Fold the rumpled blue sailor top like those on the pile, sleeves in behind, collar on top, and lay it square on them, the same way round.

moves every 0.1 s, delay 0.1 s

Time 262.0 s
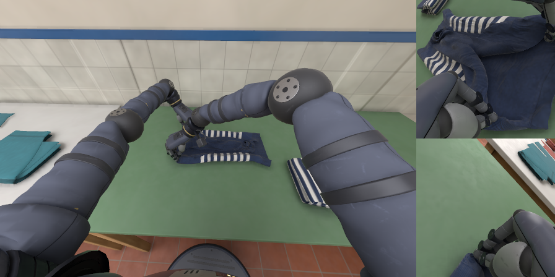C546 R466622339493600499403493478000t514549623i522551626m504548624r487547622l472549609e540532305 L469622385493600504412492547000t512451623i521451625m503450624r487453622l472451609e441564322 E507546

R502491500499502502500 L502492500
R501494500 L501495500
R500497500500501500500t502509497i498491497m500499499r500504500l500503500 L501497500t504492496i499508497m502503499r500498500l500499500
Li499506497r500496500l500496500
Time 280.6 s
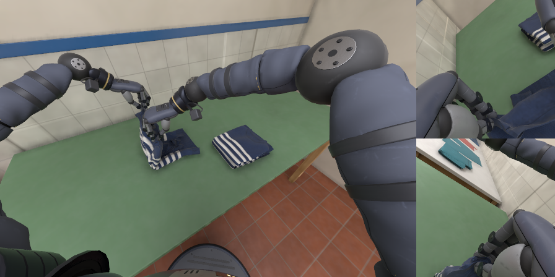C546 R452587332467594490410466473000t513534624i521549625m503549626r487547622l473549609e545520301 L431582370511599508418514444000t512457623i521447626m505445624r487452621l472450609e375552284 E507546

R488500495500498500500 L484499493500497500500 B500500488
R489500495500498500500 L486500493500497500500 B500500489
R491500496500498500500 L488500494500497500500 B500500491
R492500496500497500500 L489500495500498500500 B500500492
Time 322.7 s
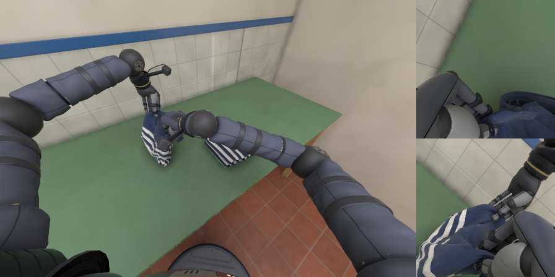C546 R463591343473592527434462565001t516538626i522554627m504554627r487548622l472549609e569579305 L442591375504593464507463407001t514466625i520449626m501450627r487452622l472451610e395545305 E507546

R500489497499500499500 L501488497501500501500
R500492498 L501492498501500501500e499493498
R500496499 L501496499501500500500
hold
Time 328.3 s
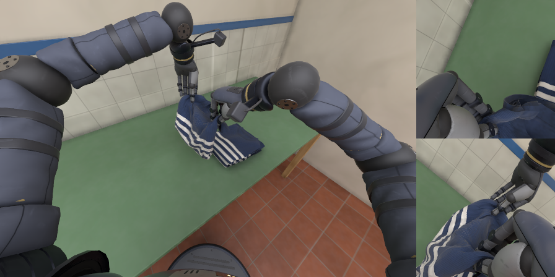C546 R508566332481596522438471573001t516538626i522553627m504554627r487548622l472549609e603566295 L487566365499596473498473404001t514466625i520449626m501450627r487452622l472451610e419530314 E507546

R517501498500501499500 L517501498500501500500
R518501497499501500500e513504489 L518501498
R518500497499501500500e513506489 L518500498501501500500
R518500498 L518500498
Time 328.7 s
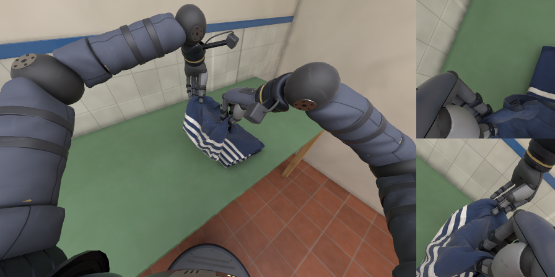C546 R515567331482596521439472574001t516538626i522553627m504554627r487548622l472549609e609568290 L495567364499596473497473404001t514466625i520449626m501450627r487452622l472451610e425530316 E507546

R516500498500501499500 L517500498501501499500
R513501498 L514500498
R509501498499501500500 L510500498
R505500499499501500500 L505500499
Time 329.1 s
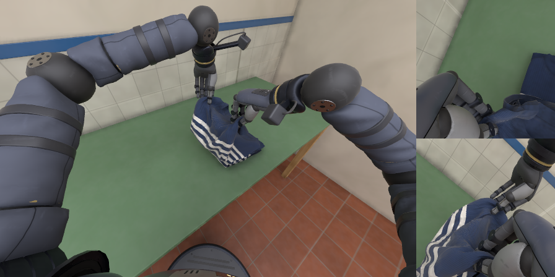C546 R522567330483596522440473575001t516538626i522553627m504554627r487548622l472549609e613568286 L502567363499597474496474403001t514466625i520449626m501450627r487452622l472451610e429530317 E507546

hold
hold
hold
hold
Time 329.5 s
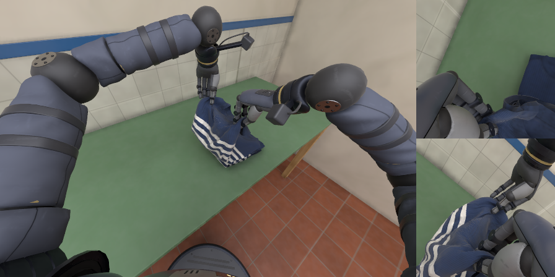C546 R523567330483596521440473575001t516538626i522553627m504554627r487548622l472549609e613568286 L503567363500597474496474403001t514466625i520449626m501450627r487452622l472451610e430530317 E507546

hold
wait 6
R501502500 L501502501
R501505501 L502505502
R502508503 L503509503500501501500
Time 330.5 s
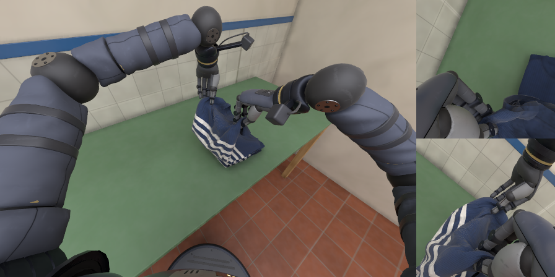C546 R523568330483596521440473575001t516538626i522553627m504554627r487548622l472549609e614569285 L503568363500597474496474403001t514466625i520449626m501450627r487452622l472451610e430531318 E507546

R503511504 L504511504
R503512504 L504512505
R503512503 L504511505
R503512503 L504511504e503502501
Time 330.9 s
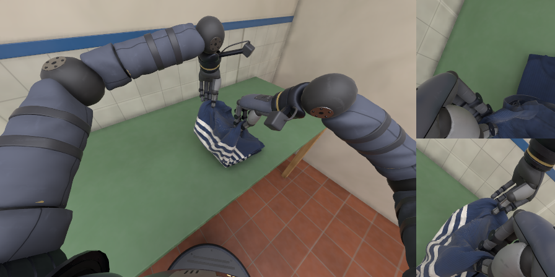C546 R524572331483596521440473575001t516538626i522553627m504554627r487548622l472549609e614571284 L504572365498597474495474404001t514466625i520449626m501450627r487452622l472451610e432533318 E507546

R502512503 L504512504
R502511504501500500500 L505511504
R503511504 L504511505
R503509503 L503509504
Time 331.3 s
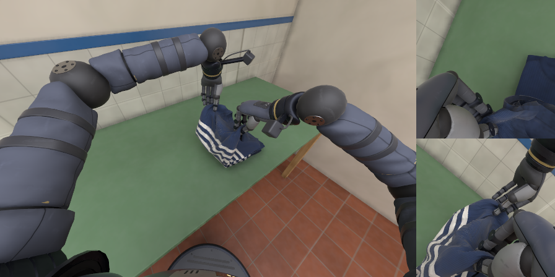C546 R525578333483596522440472575001t516538626i522553627m504554627r487548622l472549609e616575281 L506578367498597474495474404001t514466625i520449626m501450627r487452622l472451610e434535319 E507546

R502506502 L502506502
R500503501 L501503501
hold
hold
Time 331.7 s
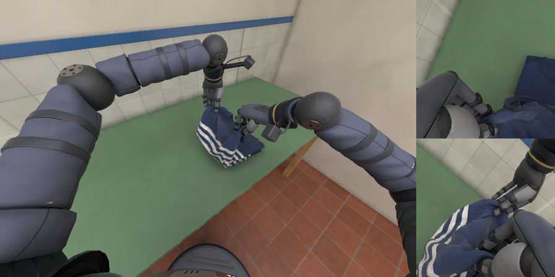C546 R526580334483596522440472575001t516538626i522553627m504554627r487548622l472549609e616576280 L507581368498597474495474404001t514466625i520449626m501450627r487452622l472451610e435536320 E507546

hold
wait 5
R503501501 L502501501
R506503503 L505503503
R509506505 L508505505
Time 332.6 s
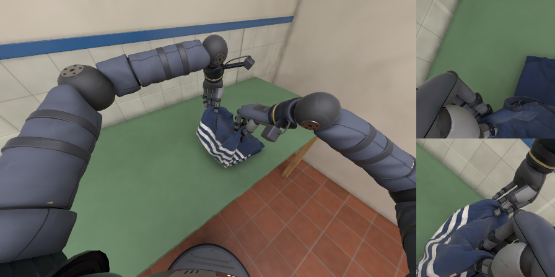C546 R527581335483596522440472575001t516538626i522553627m504554627r487548622l472549609e617576279 L508581369499597474495474404001t514466625i520449626m501450627r487452622l472451610e436537320 E507546

R511507506 L510507507
R512507507 L511508507
R511507507 L511507507
R511508507 L511507507501499500500
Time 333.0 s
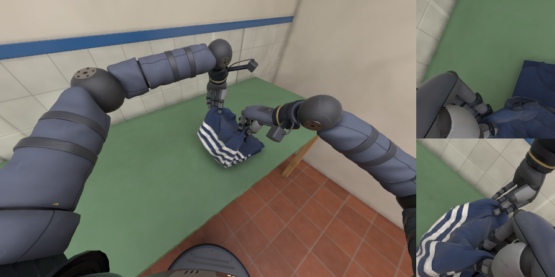C546 R531584338483596522440472575001t516538626i522553627m504554627r487548622l472549609e620577275 L512584372498597474495474404001t514466625i520449626m501450627r487452622l472451610e442539321 E507546

R511508506 L511508507
R512508506499500501500 L511508507
R512508507 L510507507
R511508506500500500500 L510508506
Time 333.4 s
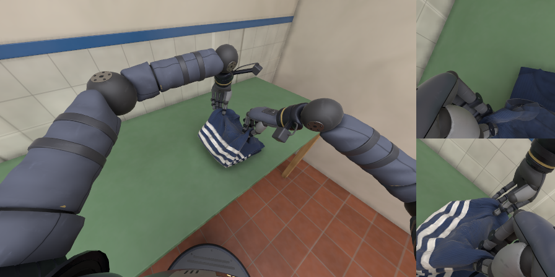C546 R536587341482596521440473575001t516538626i522553627m504554627r487548622l472549609e622578272 L517588375498597475496474403001t514466625i520449626m501450627r487452622l472451610e448541321 E507546

R510509506 L509510506
R509511505 L508511505
R508512504 L508511505
R508512504 L508512505
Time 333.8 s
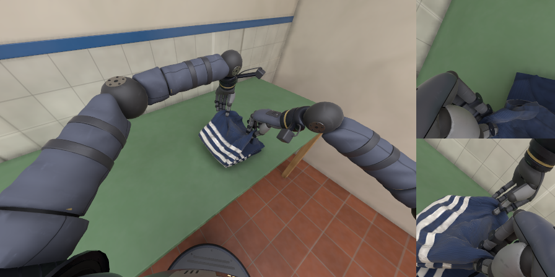C546 R540592343483596521440473575001t516538626i522553627m504554627r487548622l472549609e623579269 L521592377499597474496474403001t514466625i520449626m501450627r487452622l472451610e453544321 E507546

R509512505 L507512505
R509512505 L507512504
R508511504 L507511504
R506509503 L506509504
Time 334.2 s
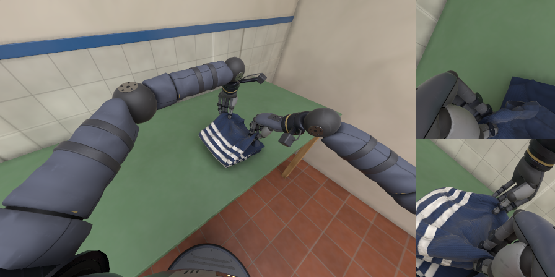C546 R544597345483596521440472575001t516538626i522553627m504554627r487548622l472549609e624580266 L523597379499597475496475403001t514466625i520449626m501450627r487452622l472451610e457546321 E507546

R505507502 L504506503
L502503501
L500501500
hold
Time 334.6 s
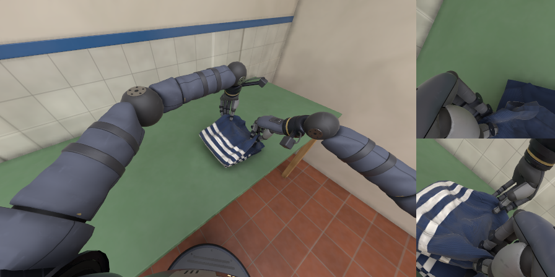C546 R546600346482596521440472575001t516538626i522553627m504554627r487548622l472549609e625581265 L526600381498597475496475403001t514466625i520449626m501450627r487452622l472451610e460548321 E507546

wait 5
R500500500
hold
hold
hold
R502499501 L502500501
R504499503 L504499503
R507499504 L506499504499500500500
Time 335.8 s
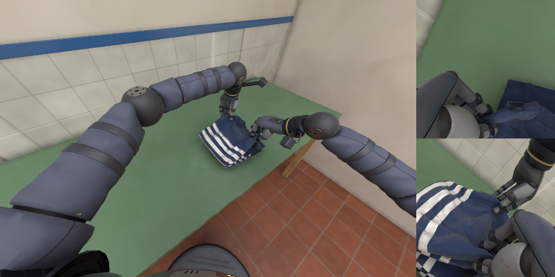C546 R546600346483596521440473575001t516538626i522553627m504554627r487548622l472549609e625581265 L526600381499597475496475403001t514466625i520449626m501450627r487452622l472451610e462548320 E507546

R509499505 L508499505
R509499505e504493498 L508500506
R508501505e506487498 L507501505
R506503504e506486498 L505503504
